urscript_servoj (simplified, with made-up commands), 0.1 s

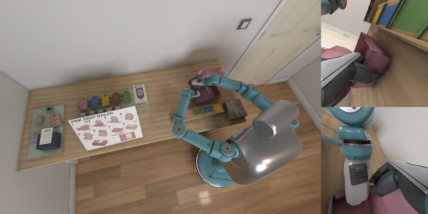R joints 105 -12 -71 51 61 -70 26, 644 142 96, 0 0 -100, 81 58 0, 11, tips 15 32 124, 21 56 126, 4 60 125. L joints 91 43 -72 88 101 -60 -67, 622 150 21, 37 -6 -93, 12 99 -1, 4, tips 16 -48 123, 22 -66 124, 4 -67 124. Torso joints 155. Base. Camera 166 669 1151, 37 -18 -91, -38 -92 2
right: servoj([1.8275, -0.2035, -1.2461, 0.8820, 1.0673, -1.2242, 0.4469])
right: rq_move(226)
right: set_thumb([0.015, 0.032, 0.124])
right: set_index([0.021, 0.056, 0.126])
right: set_middle([0.004, 0.060, 0.125])
left: servoj([1.5883, 0.7558, -1.2543, 1.5327, 1.7611, -1.0442, -1.1667])
left: rq_move(245)
left: set_thumb([0.016, -0.048, 0.123])
left: set_index([0.022, -0.066, 0.124])
left: set_middle([0.004, -0.067, 0.124])
set_torso([0.155])
set_base([0.000, 0.000, 0.0000])

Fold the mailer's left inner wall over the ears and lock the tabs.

right: servoj([1.8278, -0.1996, -1.2547, 0.8859, 1.0736, -1.2178, 0.4500])
right: rq_move(249)
right: set_thumb([0.015, 0.037, 0.124])
right: set_index([0.021, 0.051, 0.126])
right: set_middle([0.004, 0.055, 0.125])
left: servoj([1.5885, 0.7549, -1.2548, 1.5321, 1.7604, -1.0445, -1.1665])
left: rq_move(255)
left: set_thumb([0.017, -0.073, 0.109])
left: set_index([0.021, -0.052, 0.119])
left: set_middle([0.005, -0.059, 0.121])
